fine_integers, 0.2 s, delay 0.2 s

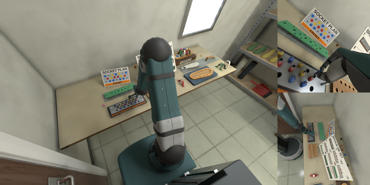R 539 -56 867, 3 0 -100, 99 -15 3, 1, tips 15 34 124, 16 56 126, 6 44 63. Base. Head -23 52. Camera 9 144 1621, 57 -24 -79, -38 -92 0
53884,-5608,86717,23648,20375,274,118,1485,3421,12422,1596,5635,12566,640,4442,6267,0,0,0,-3949,9067

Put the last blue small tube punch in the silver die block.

53958,-5789,86216,23658,20347,254,0,1512,4153,12166,1687,4921,12235,632,4438,6247,-5,1,2,-3927,9081
